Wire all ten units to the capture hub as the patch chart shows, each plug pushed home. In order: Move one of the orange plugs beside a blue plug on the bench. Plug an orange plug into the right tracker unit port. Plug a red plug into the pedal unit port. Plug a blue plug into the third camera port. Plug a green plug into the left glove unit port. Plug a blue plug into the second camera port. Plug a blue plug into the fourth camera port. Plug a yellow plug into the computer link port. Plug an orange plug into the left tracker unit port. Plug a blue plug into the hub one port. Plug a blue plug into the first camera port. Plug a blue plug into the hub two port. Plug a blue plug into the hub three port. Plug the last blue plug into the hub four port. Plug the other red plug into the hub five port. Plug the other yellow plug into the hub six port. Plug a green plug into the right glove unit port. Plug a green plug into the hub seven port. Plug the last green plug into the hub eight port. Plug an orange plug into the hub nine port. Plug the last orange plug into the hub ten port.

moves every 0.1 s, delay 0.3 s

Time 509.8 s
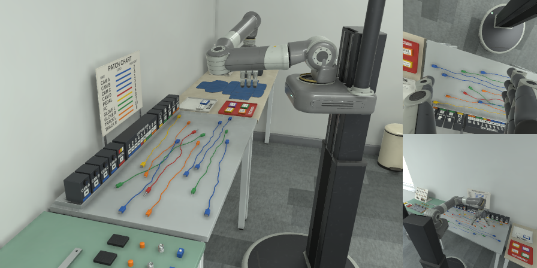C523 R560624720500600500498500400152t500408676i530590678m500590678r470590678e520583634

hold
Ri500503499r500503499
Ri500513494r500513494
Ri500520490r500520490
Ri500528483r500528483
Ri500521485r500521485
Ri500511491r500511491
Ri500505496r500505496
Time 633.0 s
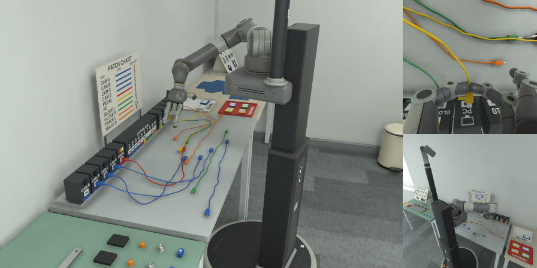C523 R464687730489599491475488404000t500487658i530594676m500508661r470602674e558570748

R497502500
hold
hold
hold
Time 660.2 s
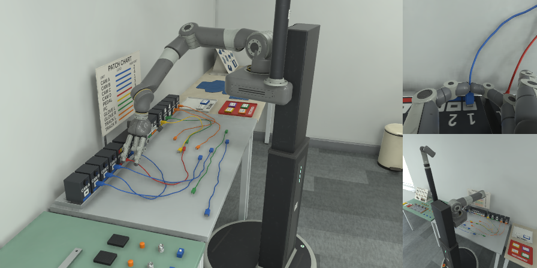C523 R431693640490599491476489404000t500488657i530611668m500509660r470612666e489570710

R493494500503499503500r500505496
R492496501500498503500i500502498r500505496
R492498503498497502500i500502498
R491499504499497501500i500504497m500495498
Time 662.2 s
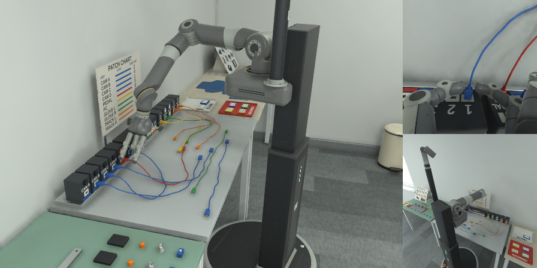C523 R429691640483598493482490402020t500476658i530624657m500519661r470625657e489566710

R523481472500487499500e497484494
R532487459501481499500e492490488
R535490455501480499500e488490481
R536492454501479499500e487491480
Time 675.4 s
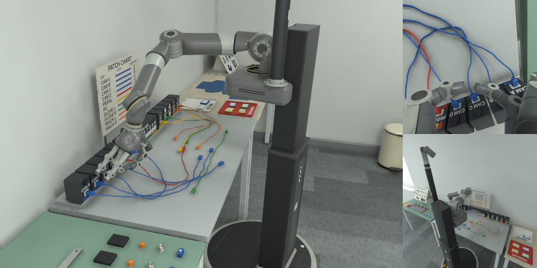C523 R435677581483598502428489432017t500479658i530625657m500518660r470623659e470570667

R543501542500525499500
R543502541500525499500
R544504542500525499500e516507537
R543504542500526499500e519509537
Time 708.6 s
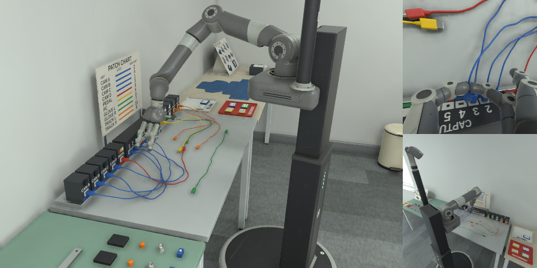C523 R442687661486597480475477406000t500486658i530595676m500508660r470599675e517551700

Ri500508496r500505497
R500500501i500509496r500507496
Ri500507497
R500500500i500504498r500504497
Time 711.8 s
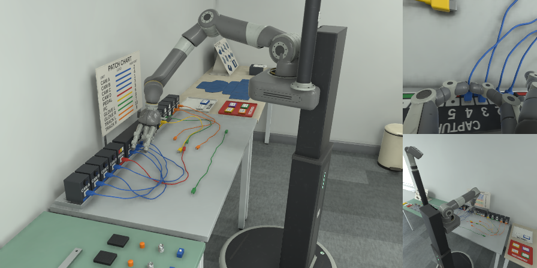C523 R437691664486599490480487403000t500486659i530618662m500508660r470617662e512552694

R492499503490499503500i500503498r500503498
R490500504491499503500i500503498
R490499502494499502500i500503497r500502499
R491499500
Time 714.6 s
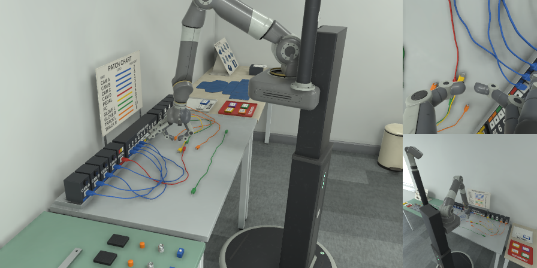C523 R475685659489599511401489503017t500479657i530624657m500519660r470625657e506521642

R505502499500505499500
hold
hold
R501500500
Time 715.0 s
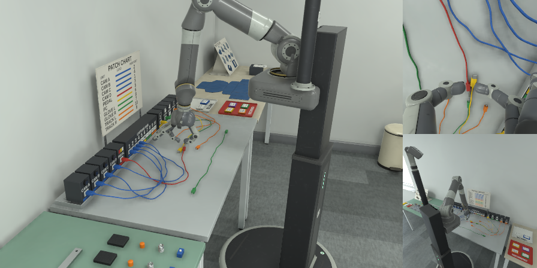C523 R479687659493599512402491520017t500479657i530624657m500519660r470625657e505522639

hold
hold
R500510498499505499500
R500521497499509499500
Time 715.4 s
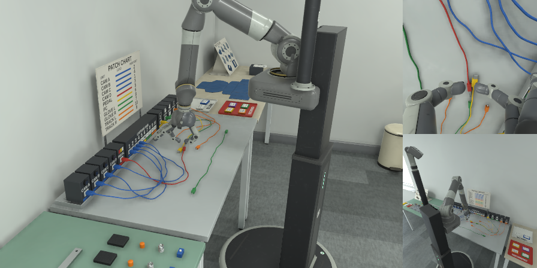C523 R480687659493599512402491520017t500479657i530624657m500519660r470625657e505522639

R500528497500508499500
R500530497500506499500
R500523498500503500500
R500515500
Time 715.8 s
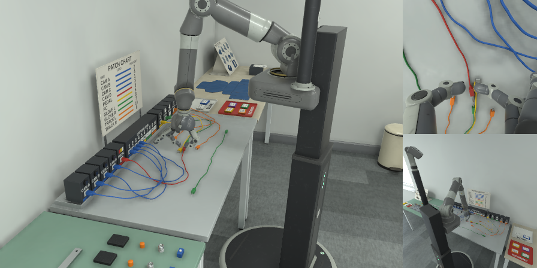C523 R480695658496599512405493530017t500479657i530624657m500519660r470625657e501530638

R500508500
R500504500
R500502500
hold
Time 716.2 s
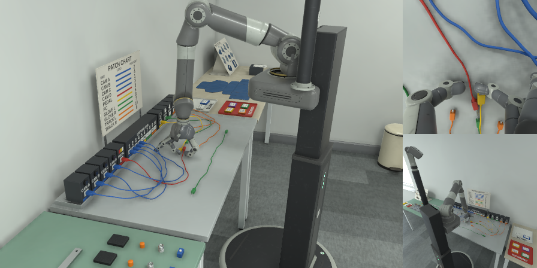C523 R480702657497599512406493532017t500479657i530624657m500519660r470625657e498537637

hold
R500501500t500505501m500495500
hold
Rm500495500
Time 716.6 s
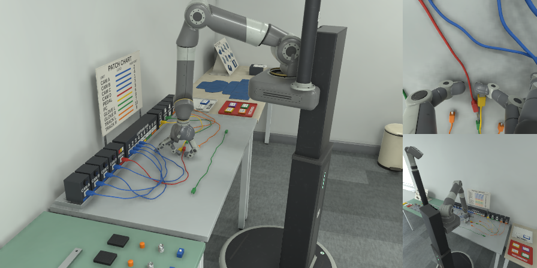C523 R480703657497599512406493532016t500479657i530624657m500519660r470625657e498537637

Rt500504501m500495500
Rt500503500m500495500
Rt500503500m500495500
Rt500504500m500495500
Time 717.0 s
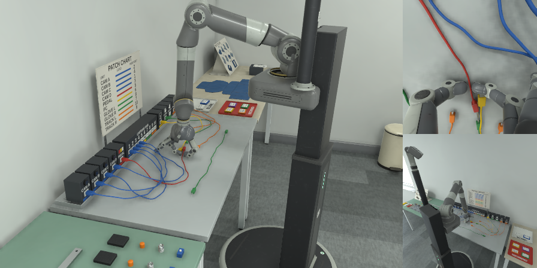C523 R480703657497599512406493532006t500484658i530624657m500513660r470625657e498537637

Rt500504500m500495500
R501498499501500502500t500504500m500495499
R503494495502500504500t500504500m500495499
R506493490502499505500t500502500m500498499
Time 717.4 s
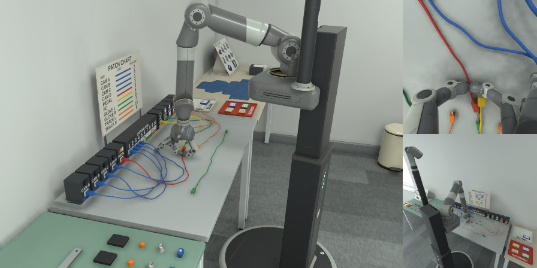C523 R480703657497599512406493532000t500487658i530624657m500508661r470625657e498538637

R509496486501498504500t500502498i500499501m500495497r500499501
R510499485500497502500t500504497i500494505m500491495r500496503
R510500484500496501500t500505496i500493506m500489493r500492507
R508500485501497501500i500492506r500492506
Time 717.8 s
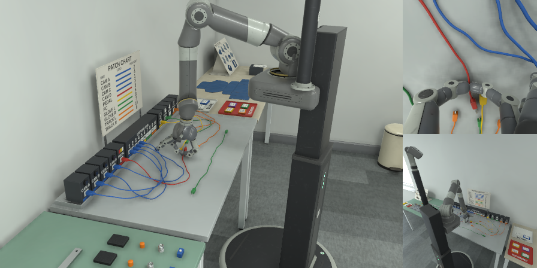C523 R482701653490599514406486531000t500488659i530624657m500508662r470625657e499536628

R507500488501498500500i500492506r500492506
R504500493i500492506r500492506
R502500498i500492505r500492505
Ri500492505r500492505
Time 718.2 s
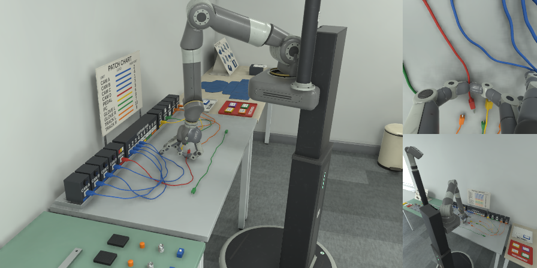C523 R486701647488598514405485526000t500488658i530616664m500507661r470615665e500536620

Ri500492505r500492505
Ri500492505r500492505
Ri500492505r500493504
R500500500500499500500i500493503m500490494r500496502
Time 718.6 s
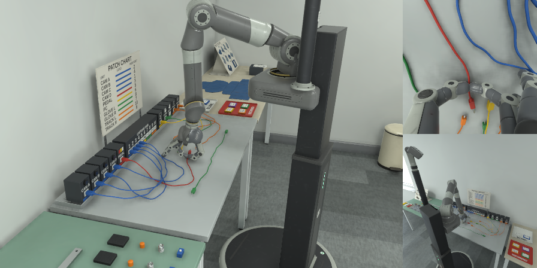C523 R486701646489598514405485526000t500488658i530606670m500507661r470606671e500536620

R500501500499495498500t500502498i500503498m500495496r500505497
R501502501498492495500t500496499i500516490m500504498r500515491
R501501502499493495500t500492499i500521487m500511498r500520486
R500501501499495496500t500491500i500516489m500512499r500518486
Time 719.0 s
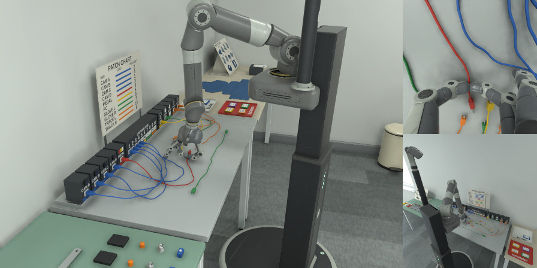C523 R486701646489599513404487523000t500488658i530598674m500507661r470601674e500536621

R500502500499497498500t500494500i500513490m500508500
R500503501m500503501r500507495
R500503500t500499500
R500501500i500501499
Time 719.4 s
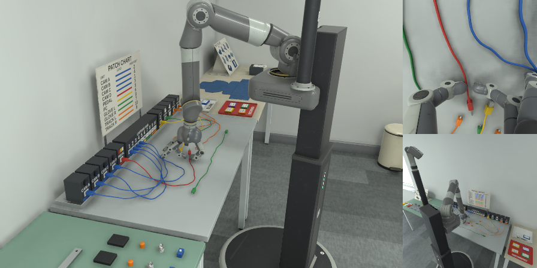C523 R487702647494599511401493515015t500480658i530620661m500518660r470622659e499536626

R501500505
R501500510
R502501512
R502501512
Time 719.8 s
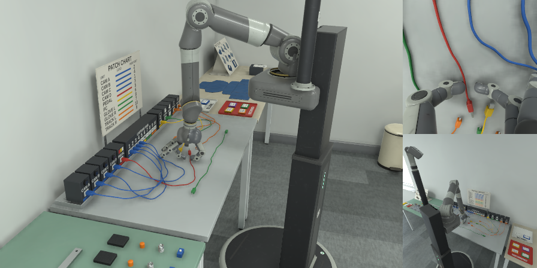C523 R487703647494599511401493515017t500479658i530624657m500519660r470625657e499536627

R501500511
R501500511
R501500512
R501500511
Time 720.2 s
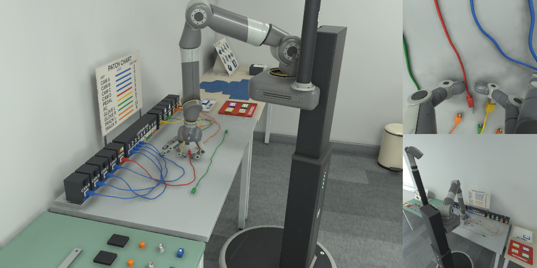C523 R487703653494599511401493515017t500479658i530625657m500519660r470625657e498536632

R501500507
R501501502
hold
hold
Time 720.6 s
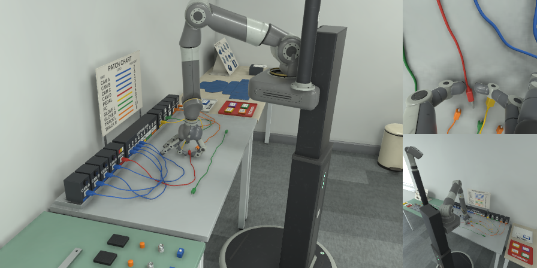C523 R488703657494599511401493515017t500479658i530625657m500519660r470625657e498537636

hold
Rt500505501m500495500
hold
Rm500495500
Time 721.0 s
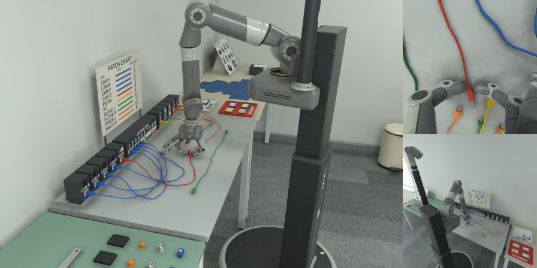C523 R488703657494599511401493515016t500479657i530625657m500519660r470625657e498537636

Rt500504500m500495500
Rt500503500m500495500
Rt500503500m500495500
Rt500504500m500494500
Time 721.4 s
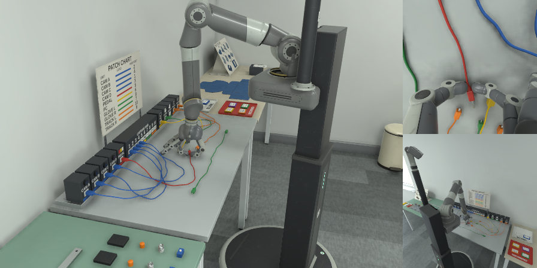C523 R488703657494599511401493515006t500484658i530625657m500513660r470625657e498537636

Rt500501499i500499500m500497498r500499501
Rt500503498i500496503m500494496r500496504
Ri500493506m500493496r500493506
R499494500r500493506
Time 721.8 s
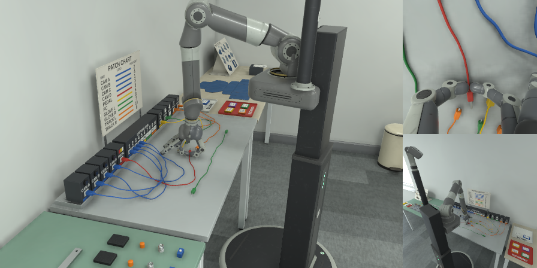C523 R488703657494599511401493515001t500486658i530624657m500510661r470625657e498537636

R499483500500499500500t500503499i500493506m500494497r500494505
R495472500500491501500i500492506r500494504
R488465499500478502500i500494504
R481466498499467503500r500497502
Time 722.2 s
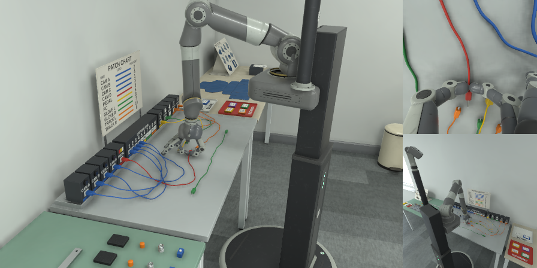C523 R487700657494599511401493514000t500486658i530617663m500509660r470618663e499533636

R477471498498460504500i500497502r500495503
R477479499498461504500i500497502
R480488499498468503500
R483493498498474502500
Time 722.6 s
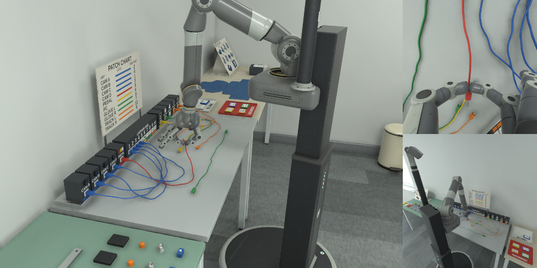C523 R480685656485599505406487467000t500486658i530611668m500509660r470612667e506520643

R484495498497475501500
R483499500497476501500
R481504502497478502500
R480507501497478501500e514528562
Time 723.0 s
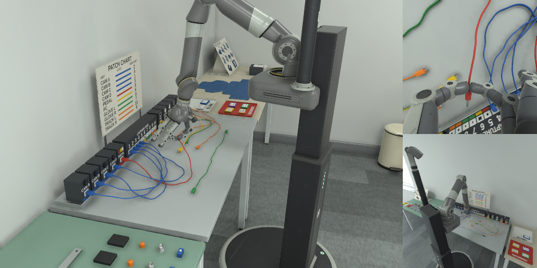C523 R471681654482598494431484430000t500486658i530609669m500509660r470609669e511518662

R479508503497478501500e515535559
R475513515497480501500
R471518527497483501500
R475517528497490501500e509541531
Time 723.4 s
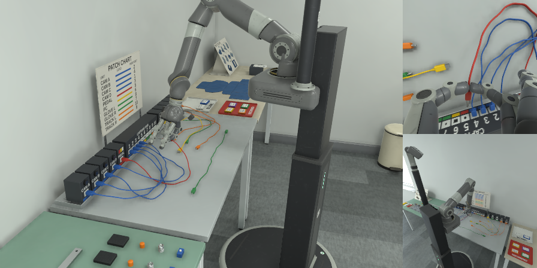C523 R462683655484598485460480411000t500486658i530609669m500508660r470609669e516530688

R484513523t500504498i500497502m500494497r500497502e504524514
R491509515i500495503m500493496r500494503e502514507
R495505509i500494503r500492504e500508503
R497502506i500495503m500496498r500493504e500503501
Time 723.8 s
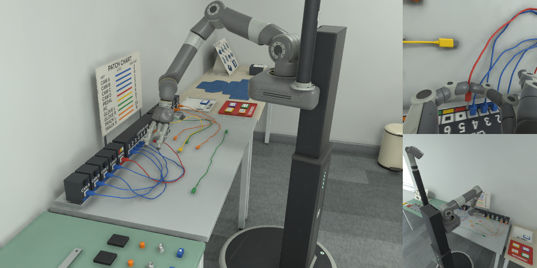C523 R452690666487597480475477406000t500486658i530608670m500508660r470608669e520547703

R498501503t500502499i500498501r500499501e500501500
Ri500502499r500503499
Ri500503498r500505497
Ri500504498r500504498
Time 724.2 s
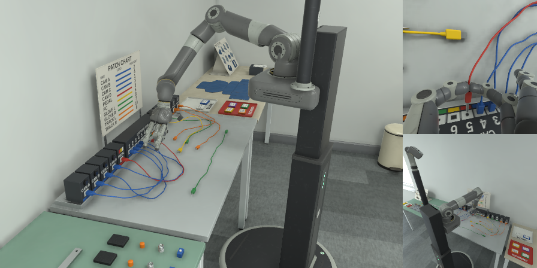C523 R450692669486597480475477406000t500486658i530602673m500508660r470601673e521550704

hold
hold
R498499501500499498500i500501499r500501499
R497498503500497497500
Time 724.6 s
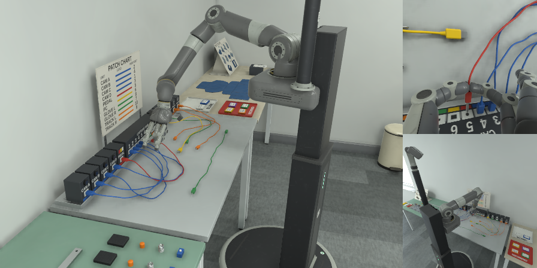C523 R450692669486597480475477406000t500486658i530606671m500508660r470606671e521550704

R496497503499496496500
R496497504499497496500
R495498504500497496500t500503498
R495499502500497497500i500499500
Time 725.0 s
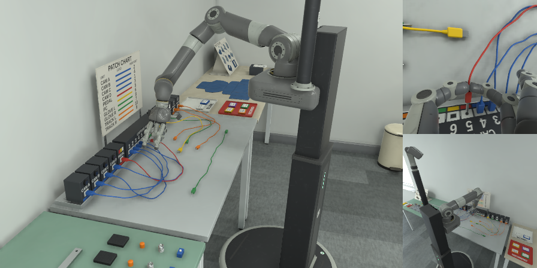C523 R449691670491597479477477405000t500486658i530607670m500508660r470607670e520552704

R495500501499498497500r500499501
R496502502r500500501
R497503501t500502499i500501500
R497503499
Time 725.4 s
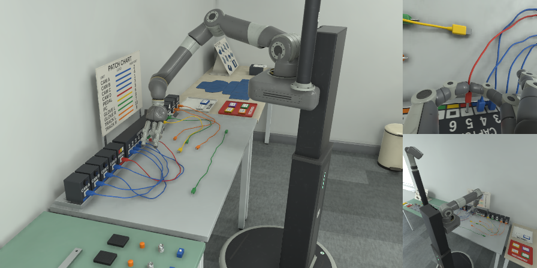C523 R447690671497597478480478405000t500486658i530606670m500508660r470607670e519555703

R497502500r500501499
R497500501
R498499500501500502500
R498499499503501506500
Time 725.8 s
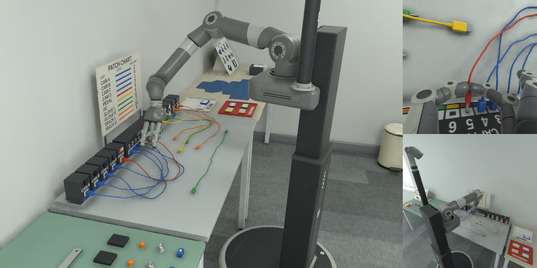C523 R446692671497597478480478405000t500486658i530607670m500508660r470607671e518557703

R497499498504501509500
R497499498503501510500r500499501
R497499498502501509500t500503498i500498501m500495497r500497502
R497500500t500504498i500495503m500494497r500495503
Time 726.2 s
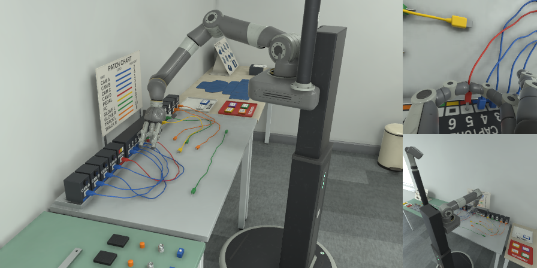C523 R444692671490598481481480404000t500486658i530607670m500508660r470608669e518553702

R495499501t500505497i500493504
R493499502i500493504m500493496r500495503
R492499503t500506497i500494503m500492496r500495503
R492499503i500496502r500495502
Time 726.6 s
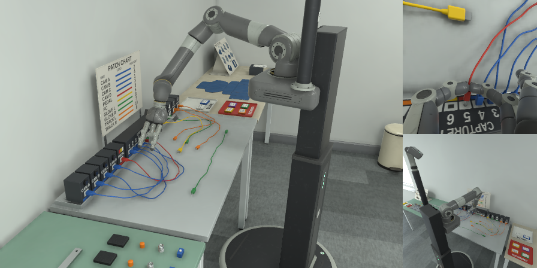C523 R443691671482597483481480404000t500486658i530603672m500508660r470604672e518551701

R493500502i500496501r500497501
R491498502i500497501r500497501
R489498503r500496502
R489499503
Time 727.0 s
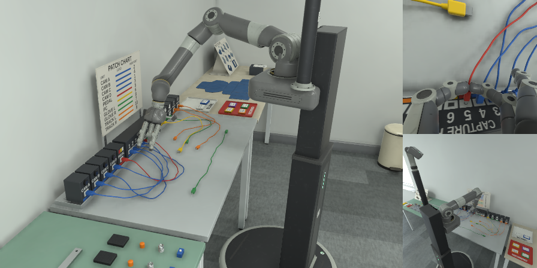C523 R441692671482597483481480404000t500486659i530597675m500508660r470599674e518552701

R488498503e500506502
R486498503
R486499503
hold
